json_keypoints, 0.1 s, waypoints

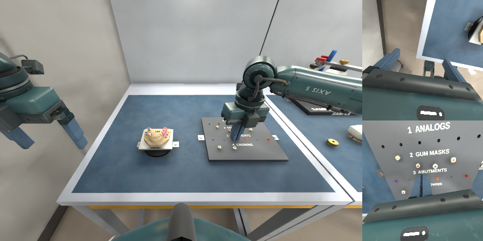R 424 -175 26, 0 0 -100, 14 -99 0, 3. L 311 277 124, 0 0 -100, 0 -100 0, 110. Base. Head 0 40. Camera 114 0 350, 77 0 -64, 0 -100 0
{"right": {"points": [423.4, -175.5, 145.7, 422.0, -163.9, 25.7, 425.3, -186.7, 25.7]}, "left": {"points": [311.3, 276.7, 243.9, 311.3, 211.7, 123.9, 311.3, 341.7, 123.9]}, "base": [0.0, 0.0, 0.000], "head": [0.001, 0.697]}

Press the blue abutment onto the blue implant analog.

{"right": {"points": [423.4, -175.5, 145.8, 422.3, -165.4, 25.8, 425.1, -185.2, 25.8]}, "left": {"points": [311.1, 276.9, 243.9, 311.2, 211.8, 123.9, 311.1, 341.8, 123.9]}, "base": [-0.1, 0.1, 0.000], "head": [0.005, 0.698]}
